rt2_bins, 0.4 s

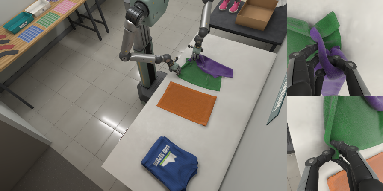R 361 -107 841, 37 25 -89, 92 0 39, 0, tips 0 -9 143, 23 -3 146, 0 9 149, -23 -7 141. L 429 126 864, -1 4 -100, -2 100 4, 0, tips 0 -18 125, 23 -44 146, 0 -28 149, -23 7 143. Base. Camera 885 -1110 2266, -40 37 -84, 82 56 -14

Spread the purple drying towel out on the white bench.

0 128 128 128 128 128 128 255 128 128 128 128 128 128 128 128 128 128 128 128 131 126 116 125 129 127 255 128 128 128 128 128 128 128 128 128 128 128 128 128 128 128
